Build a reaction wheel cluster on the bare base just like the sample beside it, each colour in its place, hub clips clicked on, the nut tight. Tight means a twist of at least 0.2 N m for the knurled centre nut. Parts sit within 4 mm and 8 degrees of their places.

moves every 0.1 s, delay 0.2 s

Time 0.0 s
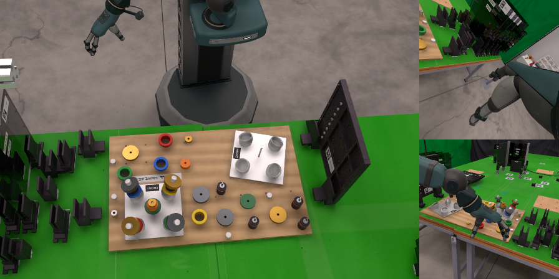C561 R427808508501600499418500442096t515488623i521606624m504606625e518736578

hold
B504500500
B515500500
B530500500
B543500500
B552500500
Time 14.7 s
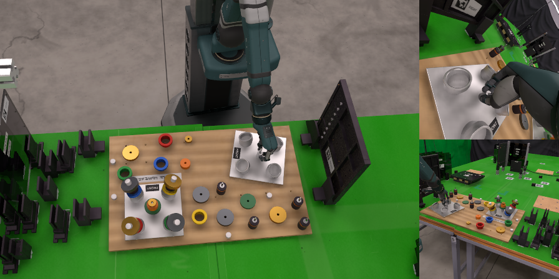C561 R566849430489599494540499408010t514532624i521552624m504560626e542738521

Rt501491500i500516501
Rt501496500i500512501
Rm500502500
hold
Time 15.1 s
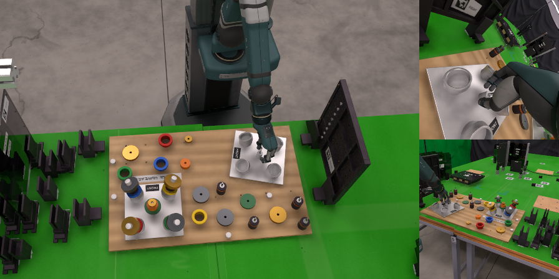C561 R566849430489599494540499408030t515523624i521567625m504569625e542738521

hold
R500498500
R500493500
R500490500
R500491500
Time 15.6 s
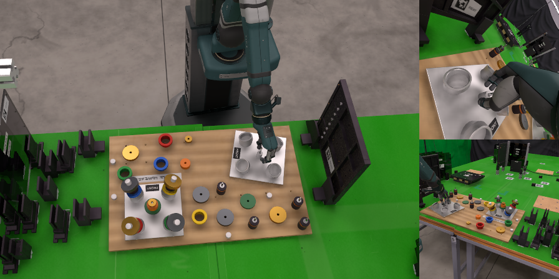C561 R566849430489599494540499408031t515524624i521569625m504570625e542738522

R500495500
R500498500
hold
hold
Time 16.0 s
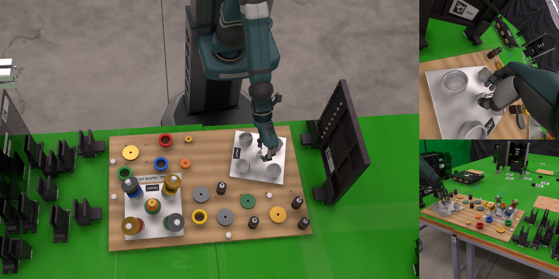C561 R566846430489599494540499408031t515524624i521569625m504570625e541737524

R499488499t500488500i500513500m500512500
R499476497t500482500i500518500m500517500
R497468488500503499500t500484500
R494467476500506498500
R490482463501509497500
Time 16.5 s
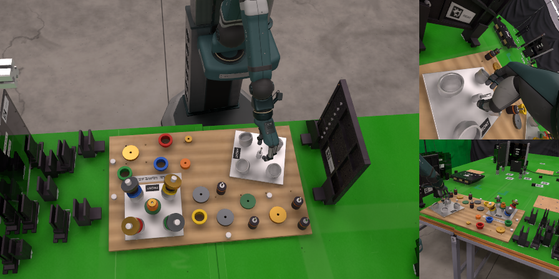C561 R566841429488599493540499408049t515515624i521579626m504580625e540737527

R487500455501511496500
R486513450501511496500
R486517450501510496500
R486518451501510496500
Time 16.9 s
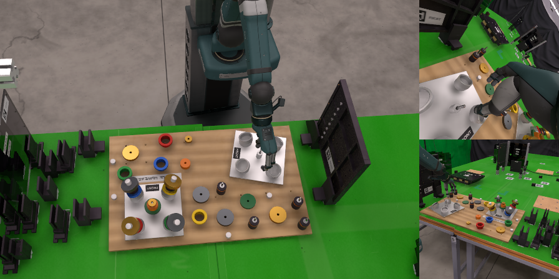C561 R562833415492600496528498404066t515506624i521587625m504587625e541738520

R486519454500509496500
R488523463500507497500
R492526474500505498500
R496523486
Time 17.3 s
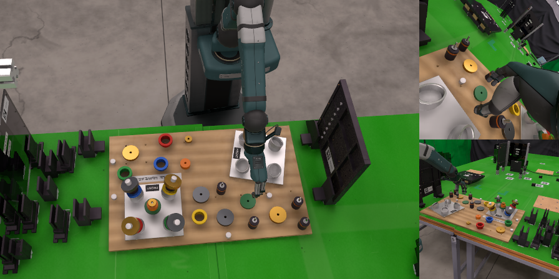C561 R556840394498600499513499401066t515506624i521587625m504587625e541746500

R498517496499501499500
R499509500
hold
hold
